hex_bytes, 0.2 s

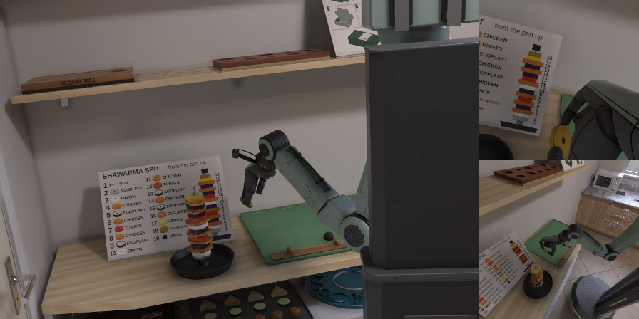R -36 569 1501, -36 93 0, 1 0 100, 23, tips 22 27 129, 22 85 131, 8 54 76, -14 52 67. Base. Camera 1617, -3 28 96, 100 9 0

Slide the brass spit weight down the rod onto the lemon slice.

6A28DF8B5800800800EDD800800800800800800800800800800800800800800800
